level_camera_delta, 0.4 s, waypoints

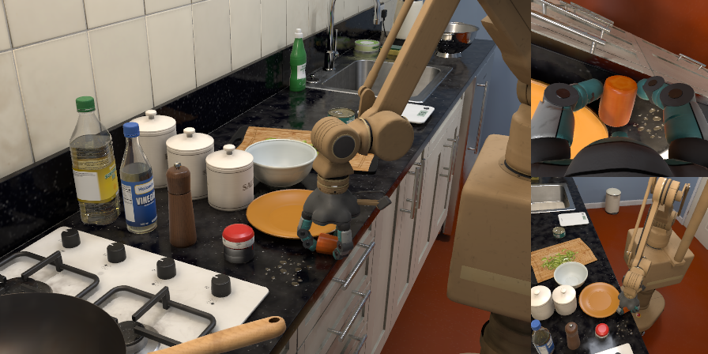R 124 609 988, 0 100 0, -58 0 -82, 44, tips 0 -32 120, 28 16 120, -29 17 120. Camera 635, 0 43 90, 100 1 0

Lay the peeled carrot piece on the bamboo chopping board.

R500500500500500500484t500505498i494497497m505497498
